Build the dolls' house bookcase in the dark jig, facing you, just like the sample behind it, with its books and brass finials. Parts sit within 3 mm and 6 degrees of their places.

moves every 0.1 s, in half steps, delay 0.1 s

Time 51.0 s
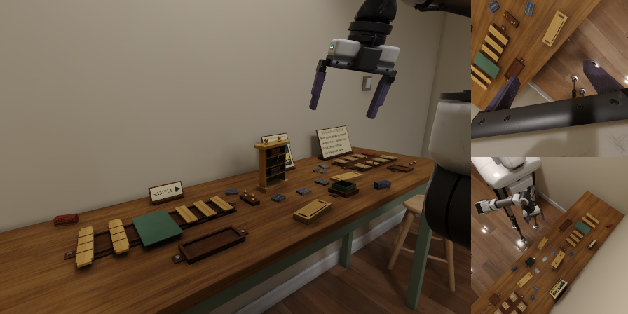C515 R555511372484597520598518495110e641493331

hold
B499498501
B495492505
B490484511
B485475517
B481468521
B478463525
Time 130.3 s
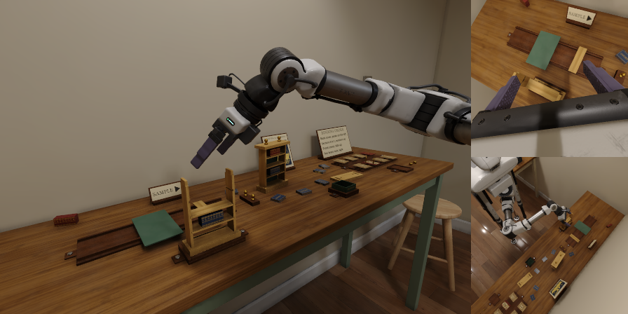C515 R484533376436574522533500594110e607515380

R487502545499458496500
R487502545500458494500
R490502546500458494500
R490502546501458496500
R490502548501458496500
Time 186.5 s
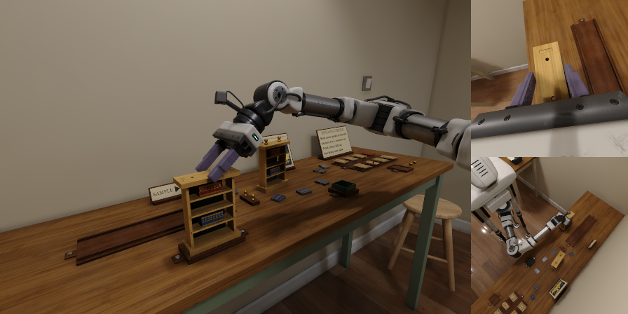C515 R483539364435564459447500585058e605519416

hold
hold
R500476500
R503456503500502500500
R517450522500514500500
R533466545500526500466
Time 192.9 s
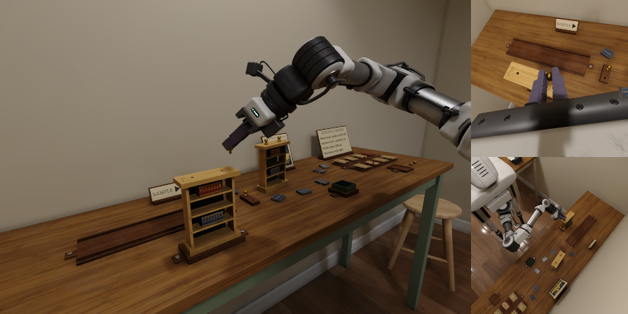C515 R494527372432564536547500589010e604498411

R495532481
hold
R500502500
hold
hold
R489504507
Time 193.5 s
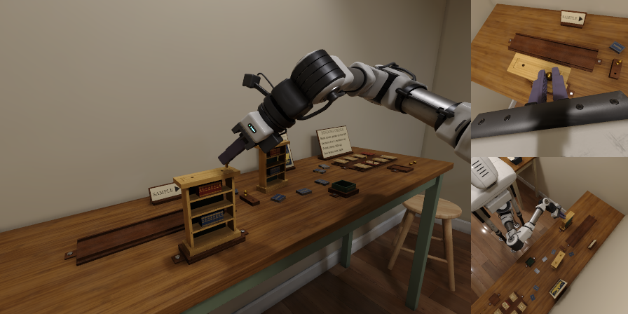C515 R493532368432564536546500589010e598498410

R480506512
R484510511
R493508504
R500508500
R500508500
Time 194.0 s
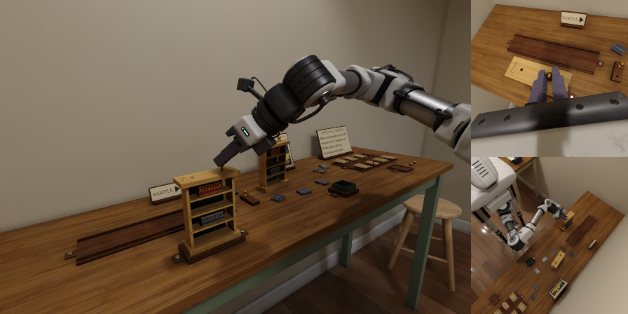C515 R490534370432564536547500589011e597499410

R500508500
hold
hold
hold
R500502500
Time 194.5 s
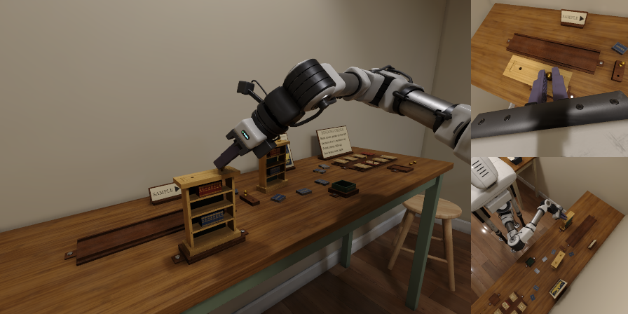C515 R490535369432564536546500589010e596499410

R500504500
R500506500
R500504500500500500514
hold
hold
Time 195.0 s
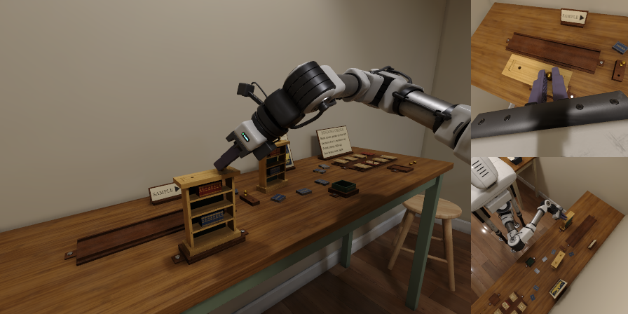C515 R490536370432564536546500589010e596500410

hold
hold
hold
R500476500
R504456505500502500500
R516454535500510500500
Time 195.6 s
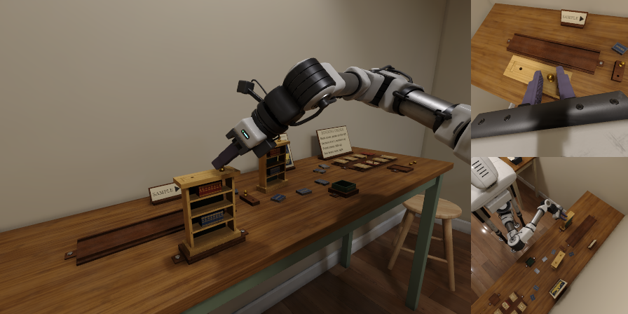C515 R490533370432564536547500589024e596499410

R531472568500520500504e535524513
R541504590500528500500e541544520
R541536590500530500500
R540560585502528499500
R538570579502528499500
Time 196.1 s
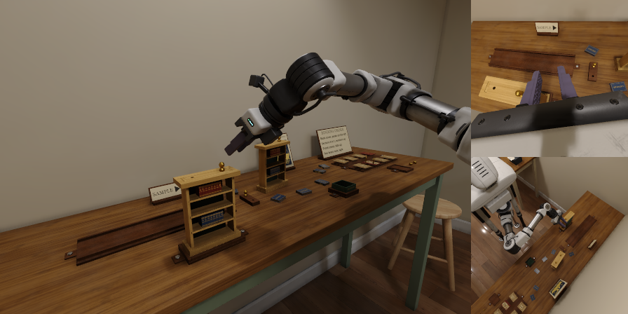C515 R498533387440564548563500578028e605504413

R537576575500526500500
R536578571500526500500
R536578571500526500500
R535578569502526499500
R529574560502522499500
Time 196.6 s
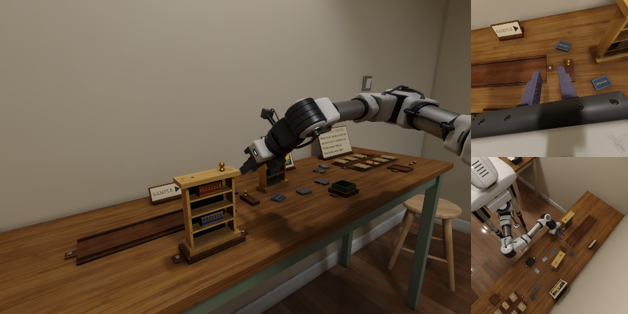C515 R508552406452564561578500562028e613512415

R523572548500518500500
R514566529
R508558514500506500500
R504536505
hold
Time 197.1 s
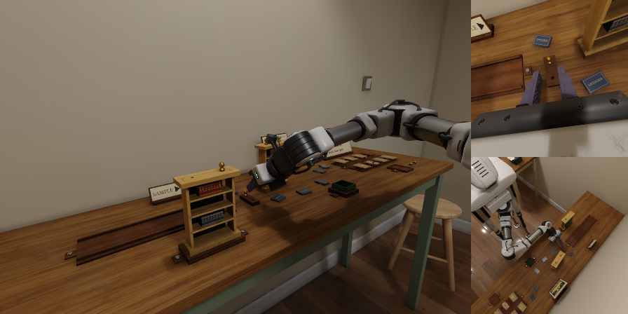C515 R512568415460564566585500553028e616521416

hold
hold
hold
R486510518
R475518538500498500500e492504500
R469524546
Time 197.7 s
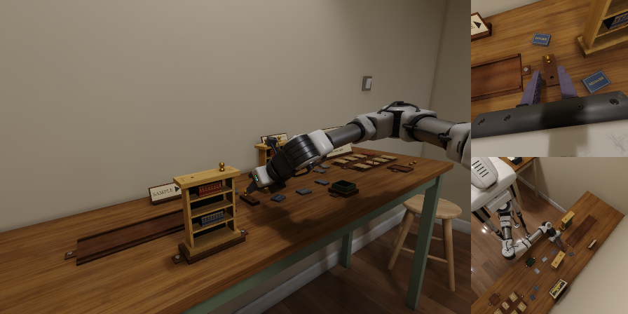C515 R511569416460563566585499553028e616522416

R474522540
R481524530
R487522522
R493516512
hold
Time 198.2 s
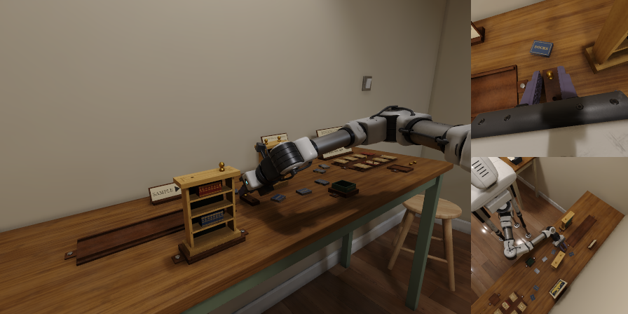C515 R505575425459564566585499553028e614525417

hold
R499498498500500500472
hold
hold
R500500500
hold
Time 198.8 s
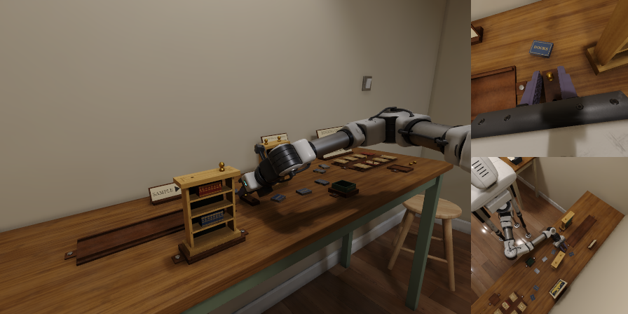C515 R505576426459564566585499553028e613526417

hold
hold
hold
R500500500500500500510
R500500500500500500504
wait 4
R500498500
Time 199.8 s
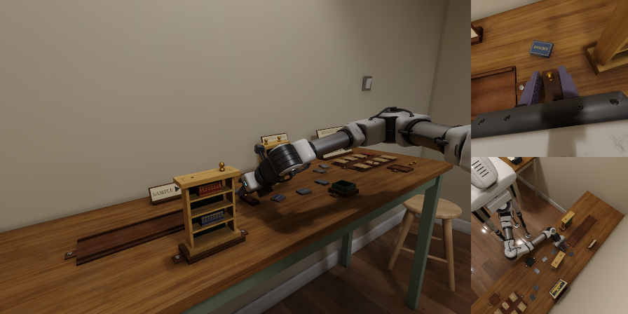C515 R505576426459564566585499553032e613526417

R500496500
R500496500500500500468
hold
hold
hold
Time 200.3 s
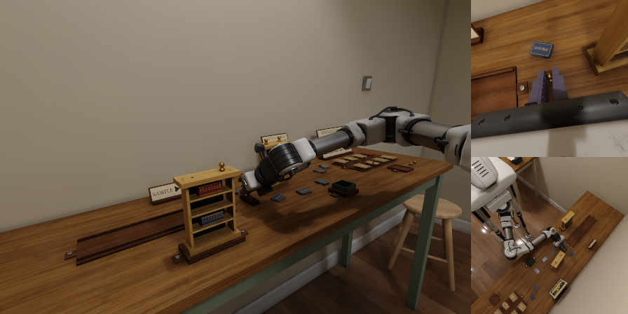C515 R505576426459564566585499553011e613526417

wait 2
R500476500
R499450498500498500500
R495418489500486500500
R488402478500474500500e529444492
R484390471500468500500e532438489
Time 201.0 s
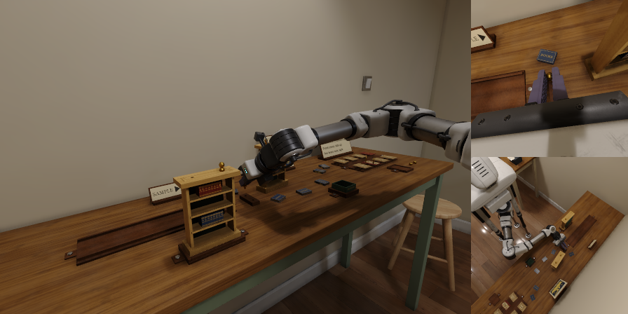C515 R504564424456564563581499558011e615521416

R483386469500466500500
R485386467500464500500
R484388465500464500500
R479398452500462500500
R472410437500462500500
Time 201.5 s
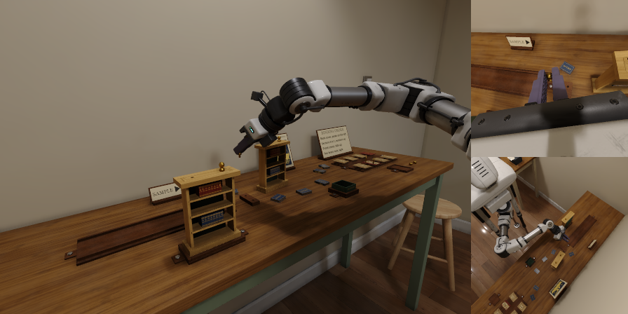C515 R500536415439564547560499580011e622508413

R465434416500460500500
R459456401500460500500
R456480392500462500500
R454494386498464501500
R456502384498464501500
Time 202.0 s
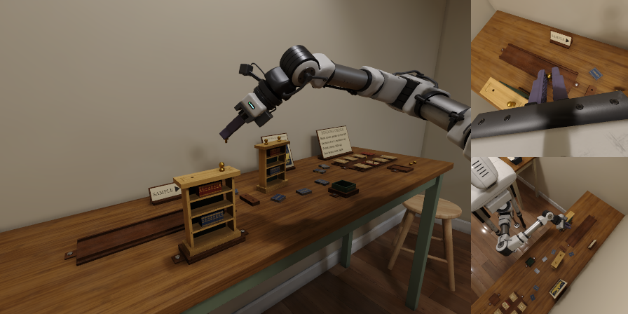C515 R491524392427564525531498595011e617503413

R456506384500464500500
R456514385500466500500
R460524391500468500500
R470536419500474500500
R482544449500484500500
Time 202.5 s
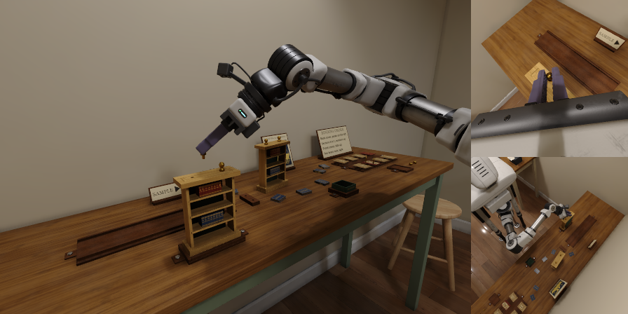C515 R480527364423564502502499600011e601505413

R492532477498492501500
hold
hold
hold
hold
R490502501
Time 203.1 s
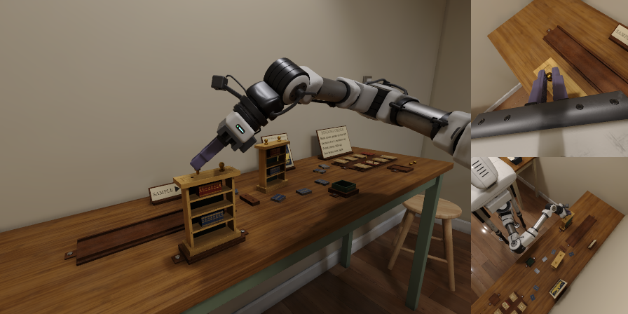C515 R479532360423564498497499600011e597508413

R479504499
R481506499
R492508500
R500508500
R500508500
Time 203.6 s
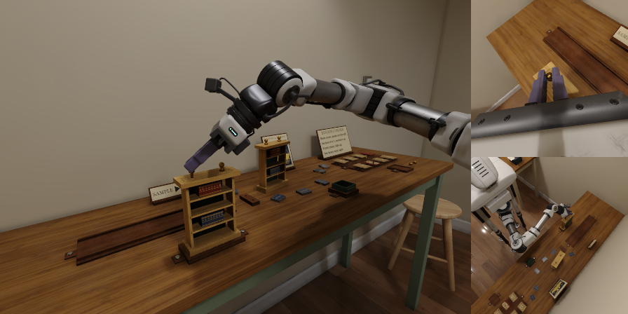C515 R476534360423564498497499600011e594508413

R500506500
hold
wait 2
R500502500
R500506500
R500506500
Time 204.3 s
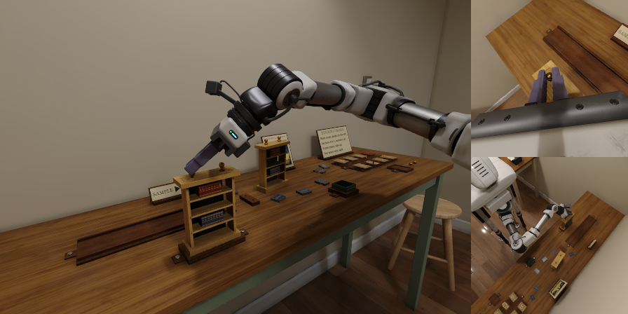C515 R476535360423564498497499600011e594509413

R500504500500500500514
R500502500
hold
hold
hold
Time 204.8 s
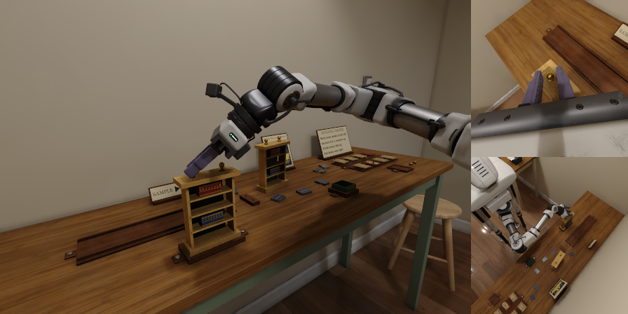C515 R476536360423564498497499600025e594509413

hold
R500476500
R500456500500498500500
R499452502500486500500
R498466509499472498500
R497478519500462500500
